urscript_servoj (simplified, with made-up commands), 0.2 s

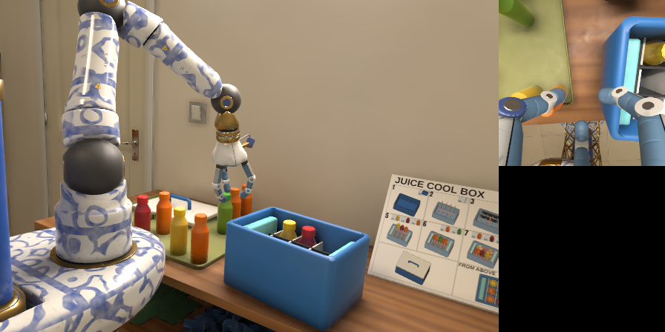R joints -59 24 -83 129 43 45 74, 430 -69 213, 21 2 -98, -56 -82 -14, 46, tips 0 -31 147, 27 16 147, -27 15 147. Torso joints 585. Base. Camera -398 -620 493, 84 51 -20, 53 -85 6
servoj([-1.0328, 0.4172, -1.4526, 2.2460, 0.7566, 0.7837, 1.2837])
rq_move(172)
set_thumb([0.000, -0.031, 0.147])
set_index([0.027, 0.016, 0.147])
set_middle([-0.027, 0.015, 0.147])
set_torso([0.585])
set_base([0.000, 0.000, 0.0000])

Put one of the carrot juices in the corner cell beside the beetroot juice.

servoj([-1.3670, 0.4515, -1.6506, 2.3107, 0.7261, 0.7953, 1.4253])
rq_move(171)
set_thumb([0.000, -0.031, 0.146])
set_index([0.027, 0.016, 0.146])
set_torso([0.584])
set_base([0.000, 0.000, -0.0001])
